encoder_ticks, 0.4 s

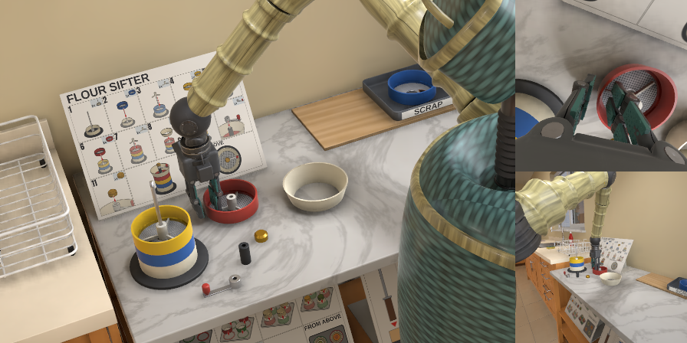R joints 125 15 20 94 -41 -41 66, 800 -193 38, 0 -1 -100, -55 -83 0, 30. Torso joints 627. Camera -258 927 1208, 51 -63 -58, -82 -56 -11
3469,2224,2273,3121,1582,1587,2799,30,627

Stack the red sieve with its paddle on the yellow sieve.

3470,2225,2272,3122,1582,1587,2798,0,627
